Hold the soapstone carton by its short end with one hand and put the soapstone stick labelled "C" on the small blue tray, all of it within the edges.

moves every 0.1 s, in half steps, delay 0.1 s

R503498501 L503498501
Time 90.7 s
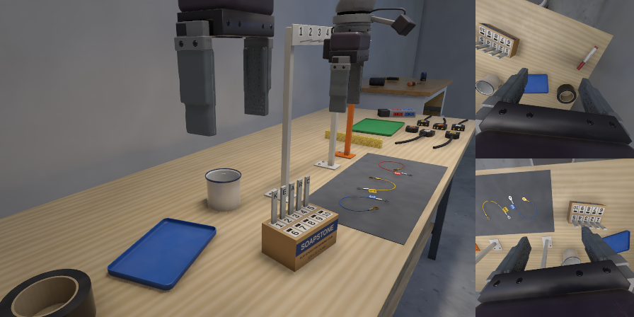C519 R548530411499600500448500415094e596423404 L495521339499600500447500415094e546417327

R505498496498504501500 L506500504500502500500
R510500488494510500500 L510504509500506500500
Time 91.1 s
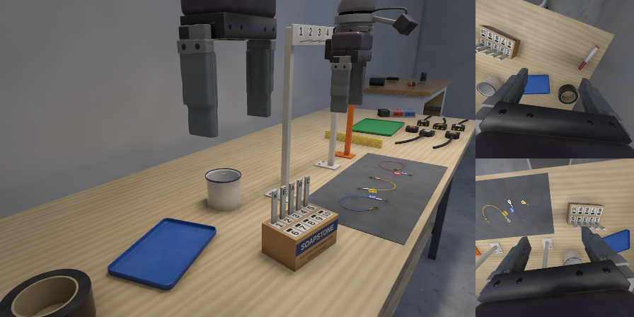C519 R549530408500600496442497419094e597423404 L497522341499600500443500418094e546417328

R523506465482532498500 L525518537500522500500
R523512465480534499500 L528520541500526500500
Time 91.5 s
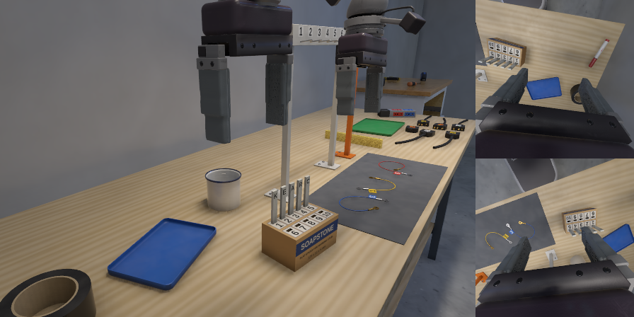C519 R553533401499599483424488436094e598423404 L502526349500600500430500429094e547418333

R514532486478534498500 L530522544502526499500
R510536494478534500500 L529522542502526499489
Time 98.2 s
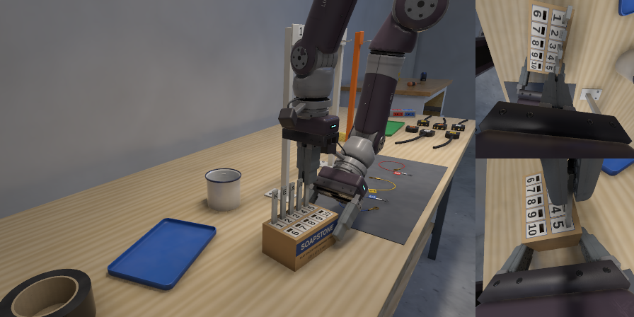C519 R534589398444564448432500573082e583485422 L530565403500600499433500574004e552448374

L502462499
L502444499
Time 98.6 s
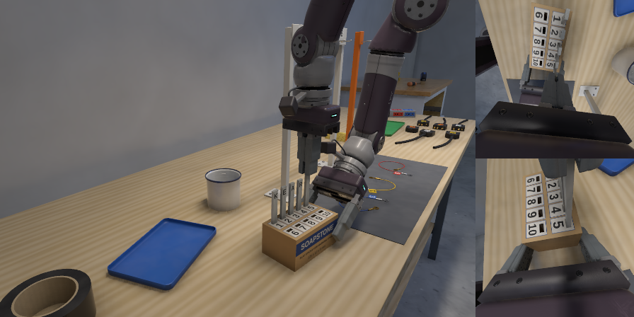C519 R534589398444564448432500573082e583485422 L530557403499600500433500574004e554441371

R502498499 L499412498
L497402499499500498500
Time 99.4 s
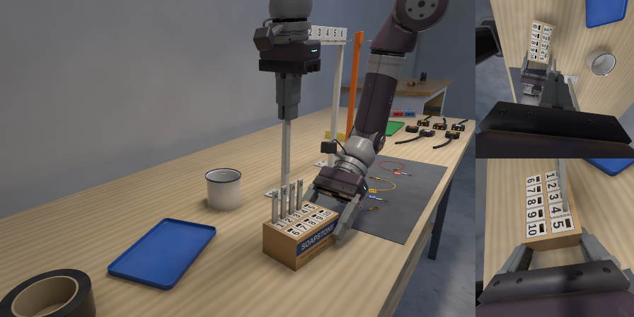C519 R534589398444564447432500573082e583485422 L514535400503599512425495566004e547431358

L407534480522480496500
L407534480523480498500
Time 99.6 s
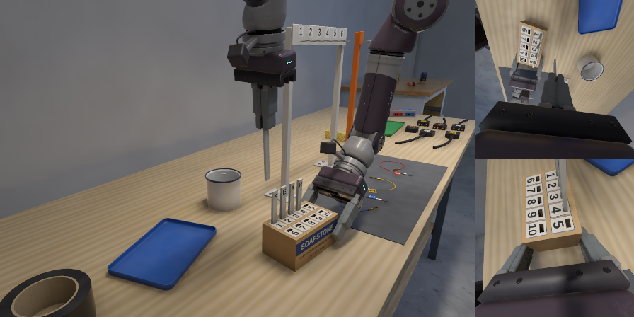C519 R534589398444564448432500573082e583485422 L504538398504598519421492560004e540436355

L407536482523480498500
L409544481523480498500
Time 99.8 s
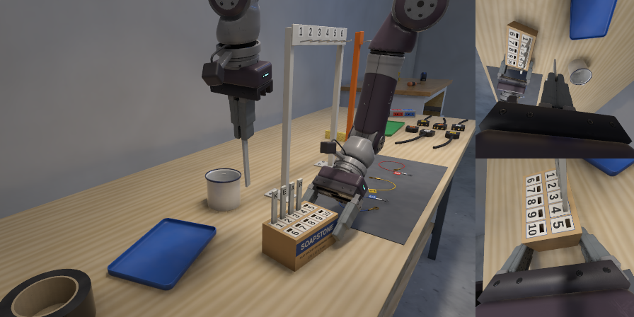C519 R534589398444564448432500573082e583485422 L494542396504596527417488554004e534442352

L416552483524480495500
L426562486524480495500
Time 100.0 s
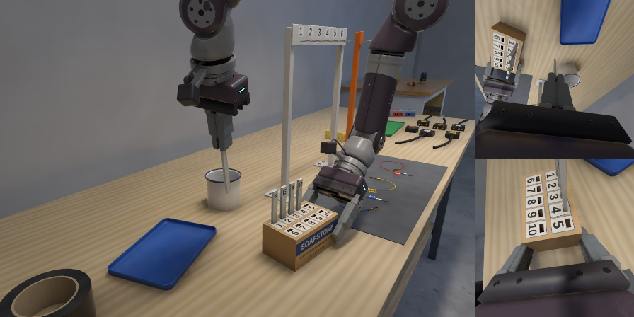C519 R534589398444564448432500573082e583485422 L485547395504594535413486547004e528450349

L438568489521482498500
L457562493515486501500
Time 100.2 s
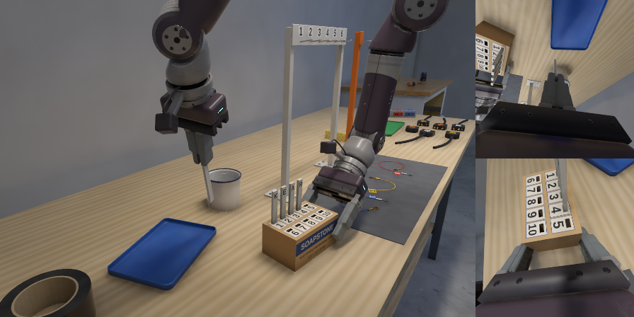C519 R534589398444564448432500573082e583485422 L477554393504590543410485540004e523460346

L474546495509492501500
L490524497504496500500
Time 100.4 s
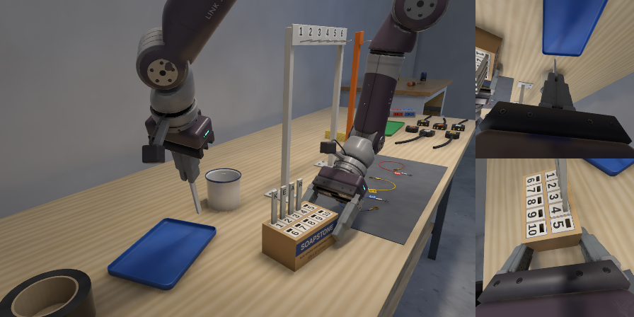C519 R534589398444564448432500573082e583485422 L473560393502588547408483536004e521466345

hold
hold
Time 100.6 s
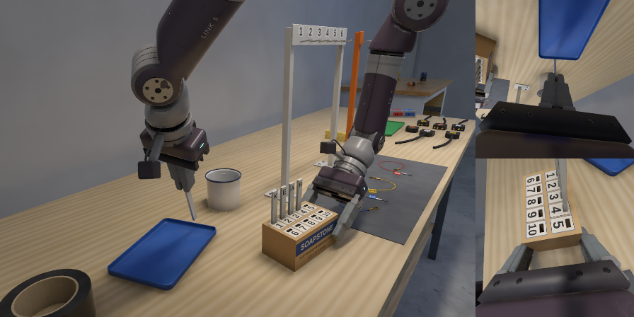C519 R534589398444564448432500573082e583485422 L472562392502588548408483534004e521467344

hold
hold
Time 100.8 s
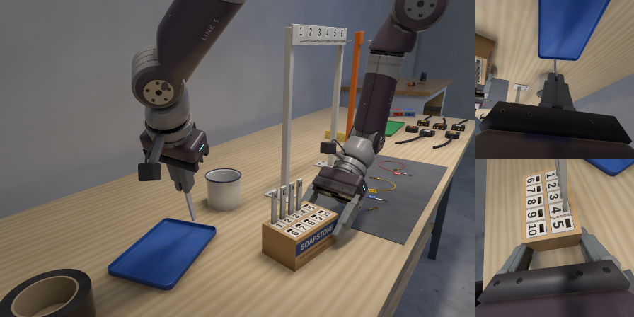C519 R534589398444564448432500573082e583485422 L472562392502588548408483534004e521467344

hold
L503498501
L503498503
hold
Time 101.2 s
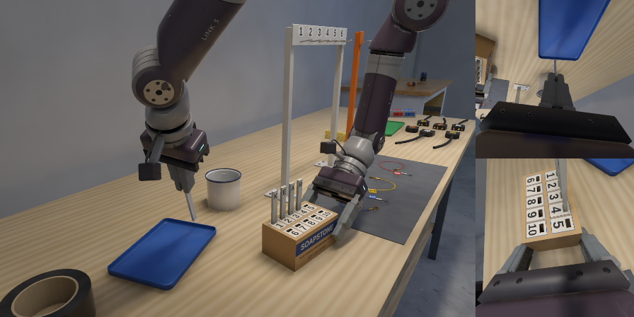C519 R534589398444564448432500573082e583485422 L472562392502588548408483534004e521467345

hold
hold
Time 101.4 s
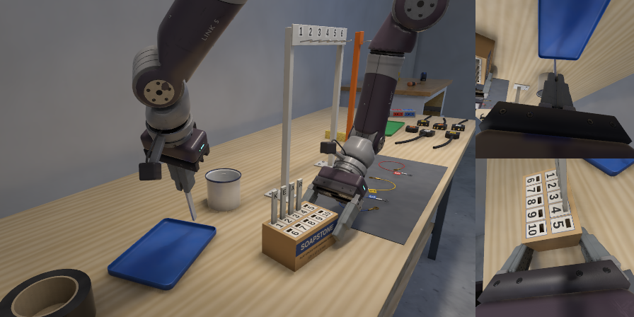C519 R534589398444564448432500573082e583485422 L472562393502588548408483534004e521467345

L500510496
L497522493
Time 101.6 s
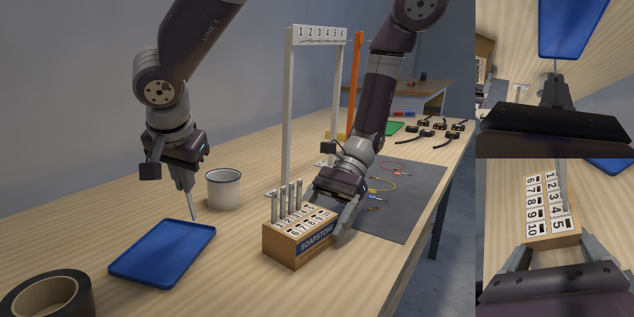C519 R534589398444564448432500573082e583485422 L472563393502588548408483534004e521468345

L494530490
L492528486499500503500
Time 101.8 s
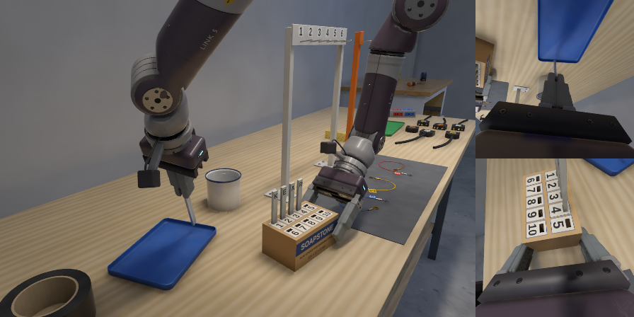C519 R534589398444564448432500573082e583485422 L471566392502588548408483535004e520472344

L490524478493498505500
L486520469487498505500
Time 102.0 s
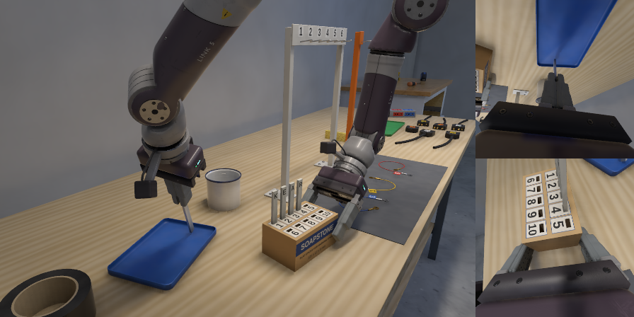C519 R534589398444564448432500573082e583485422 L470569390501588547408483535004e519474343

L482530460479496508500
L479538452474494510500
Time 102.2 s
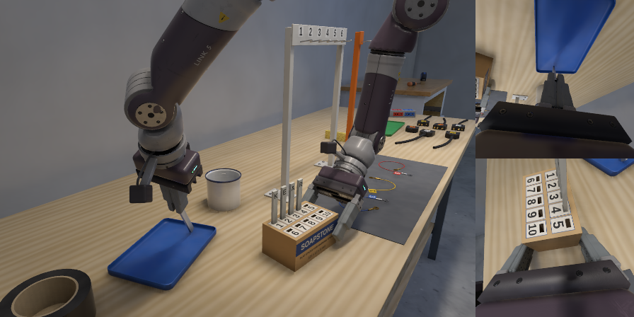C519 R534589398444564448432500573082e583485422 L468572385498591541408483535004e519476343

L478546455470494511500
L478552459468494512500
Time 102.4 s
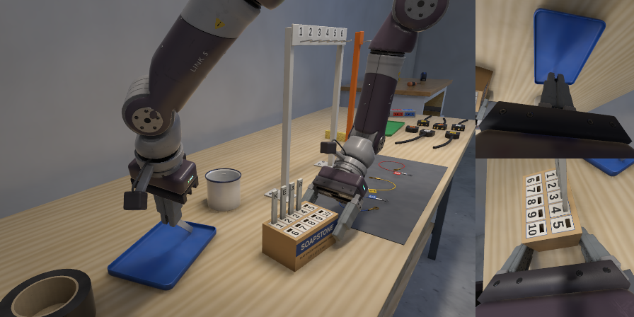C519 R534589398444564448432500573082e583485422 L465577381494595532408483534005e519478343

L481554467470496511500
L483550472474496510500
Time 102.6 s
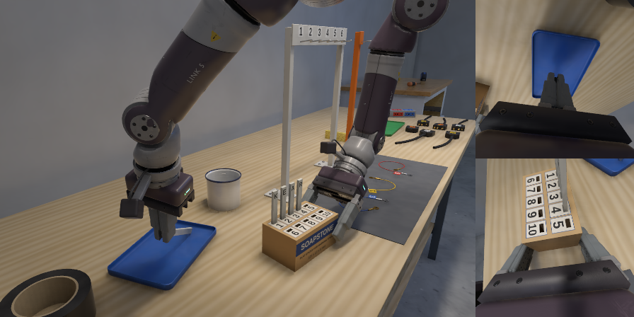C519 R534589398444564448432500573082e583485422 L463582377491597522408483535005e519484344

L487542482478496510500
L492534490482496509500
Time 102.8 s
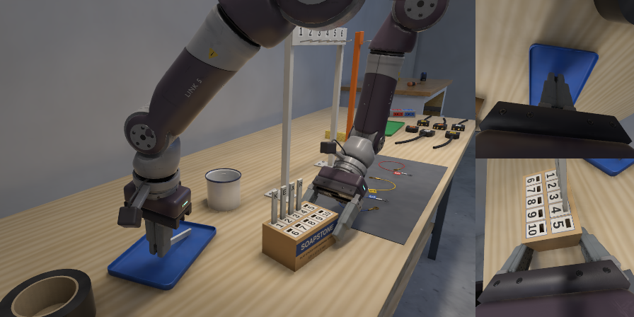C519 R534589398444564448432500573082e583485422 L461587375488598515408483535005e520489345

L496528495485498506500
L497522497489498504500
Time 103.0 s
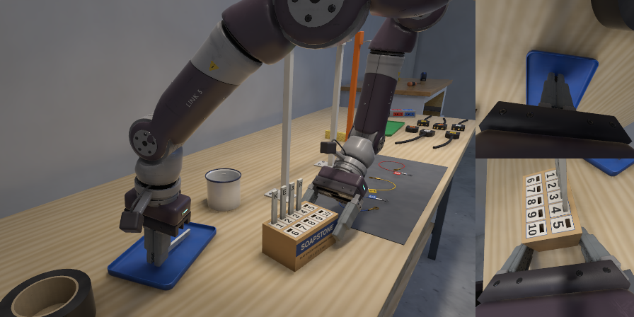C519 R534589398444564448432500573082e583485422 L460590374486599510408483535004e521494347

L499514498493498505500
hold
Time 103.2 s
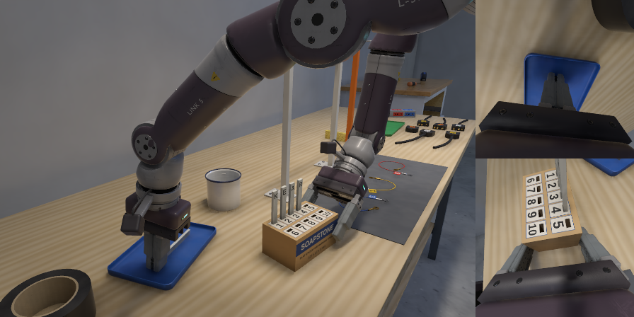C519 R534589398444564448432500573082e583485422 L460592374484599507408483534004e522497347

L504498499
hold
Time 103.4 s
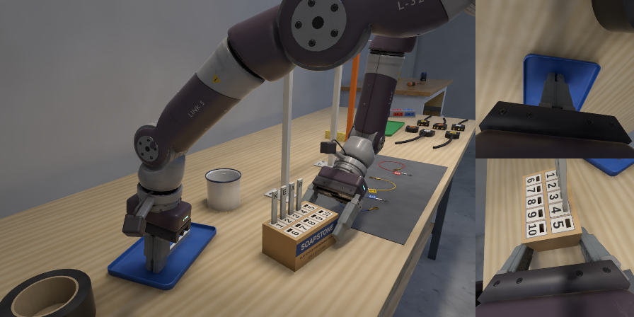C519 R534589398444564448432500573082e583485422 L460592374484598507408482534004e522497347

R502498499500500500512 L504498499498500501516
hold
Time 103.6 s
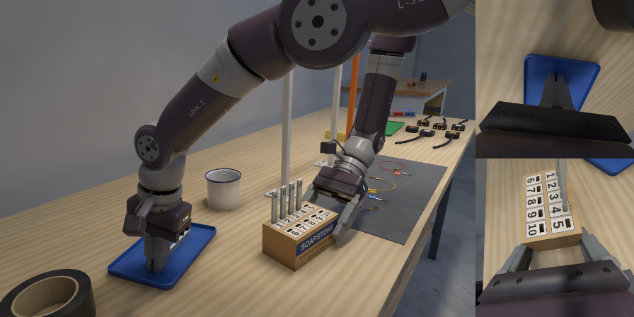C519 R534589398444564447432500573094e583485422 L459592374484598507408482534019e522497347

hold
hold
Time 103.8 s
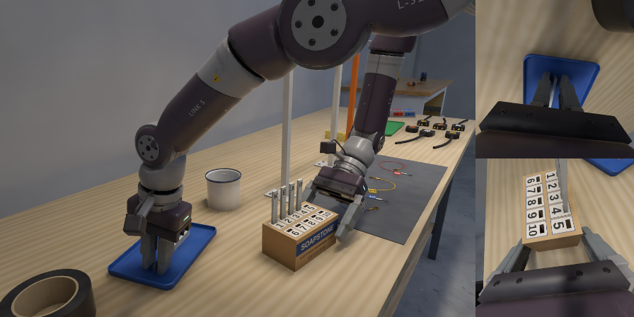C519 R534589398444564447432500573094e583485422 L460592374484598506408482534020e522497347

R505496502 L504494499
R515484511 L504478499
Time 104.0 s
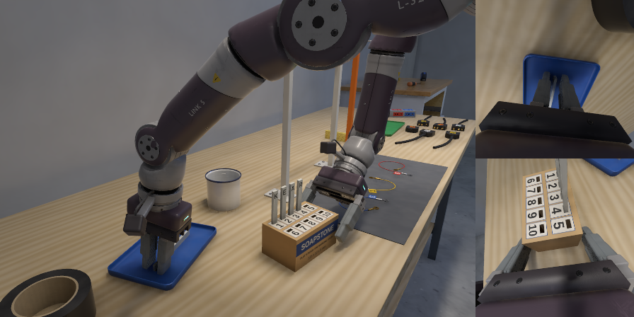C519 R534589398444564448432500573094e583485422 L460592374484598506408483534020e522496347

R526468522 L506456498
R541448535 L513428495
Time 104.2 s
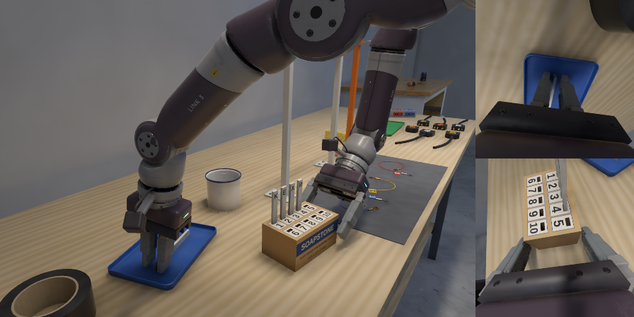C519 R536586400444564448432500573094e585482424 L460589374483598506408482534020e521491348

R552432546 L524410491
R555420548 L539404485
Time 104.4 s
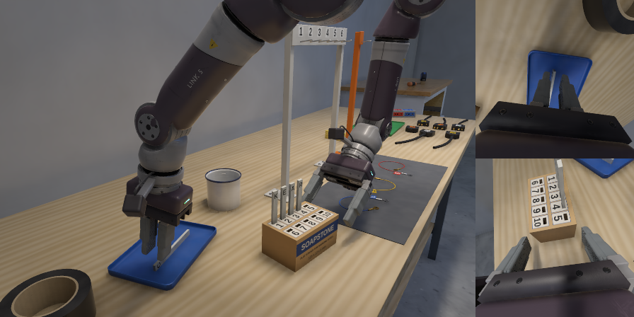C519 R541579405444564448432500574094e588475428 L462580373483598506408482534020e521478348

R551416543 L550414481
R538428532 L548434479
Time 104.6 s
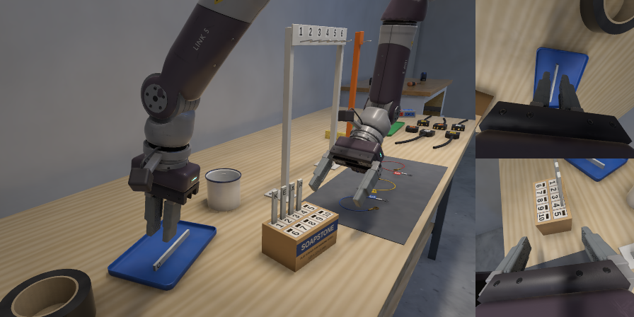C519 R547571410443564448432500574094e593466432 L467571371482598506408481534020e522466347

R526448522 L537454484
R513472512 L518476491
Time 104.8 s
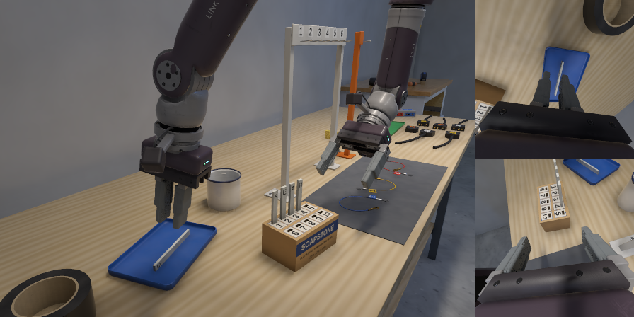C519 R550565413443564448432500574094e595461434 L471566369483598506408481534020e524459346

hold
L502498499
